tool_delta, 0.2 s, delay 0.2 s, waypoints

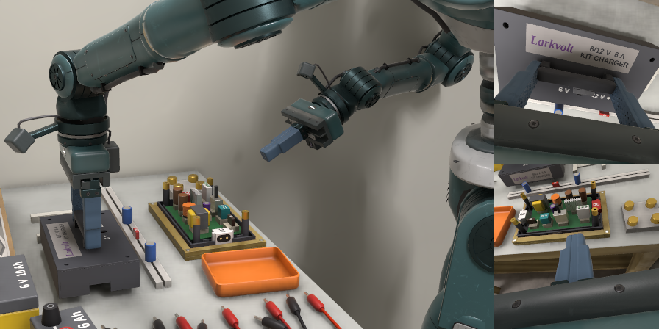R 47 351 1182, -77 47 -43, -49 -1 87, 0. L -208 382 913, -1 100 0, -37 -1 93, 84. Base. Camera 451, 1 30 95, 100 -3 0

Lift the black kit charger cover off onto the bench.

R500500500500500500501 L500501510499500500490 B500500500
